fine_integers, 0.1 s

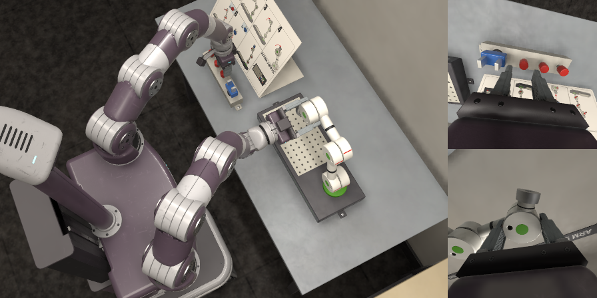R 598 49 320, 100 2 -1, -1 96 27, 69. L 485 416 109, 0 0 -100, 0 100 0, 42. Base. Camera 171 -395 1619, 11 33 -94, 90 -44 -5
59792,4947,32045,2045,15756,2300,6949,48471,41570,10944,-60,31399,-12,4204,0,0,0

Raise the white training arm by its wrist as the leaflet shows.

59759,2230,34356,3268,15526,3139,5962,48426,41529,11003,-60,31383,19,4204,3,-13,-1
